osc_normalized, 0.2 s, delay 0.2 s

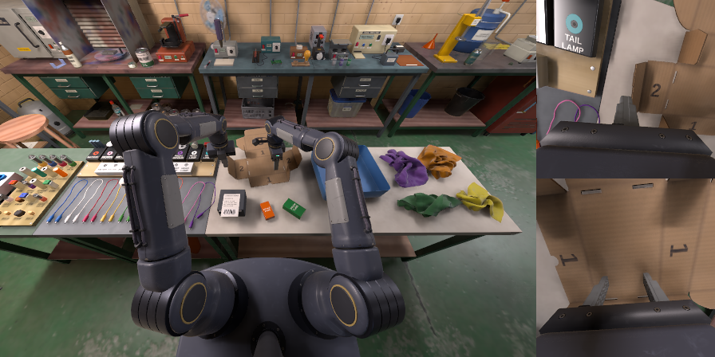R 633 -30 14, 0 0 -100, 98 18 0, 62. L 582 198 60, 0 1 -100, 19 -98 -1, 0. Base. Head 0 54. Camera 43 1 690, 59 0 -81, 0 -100 0

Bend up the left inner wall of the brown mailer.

[0.000, 0.000, 0.000, 0.000, 0.000, 0.000, -0.14, 0.009, -0.072, -0.052, 0.000, 0.000, 0.000, 0.99, 0.000, 0.000, 0.000, 0.000, 0.000]
